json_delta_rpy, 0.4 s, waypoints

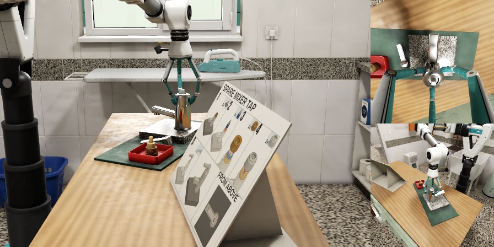R 571 -7 133, 3 2 -100, 78 63 3, 49, tips 0 -28 198, 27 17 198, -28 16 199. Camera 656 -1568 484, -5 96 -27, 100 5 0

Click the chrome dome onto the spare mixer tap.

{"arm": {"position": {"x": -0.4, "y": -0.1, "z": -15.1}, "rotation": {"roll": -0.1, "pitch": 0.3, "yaw": 0.0}, "grip": 0.20, "thumb": {"thumb_x": 0.0, "thumb_y": 31.8, "thumb_z": -11.0}, "index": {"index_x": -39.0, "index_y": -24.2, "index_z": -16.2}, "middle": {"middle_x": 41.1, "middle_y": -24.1, "middle_z": -17.2}}}
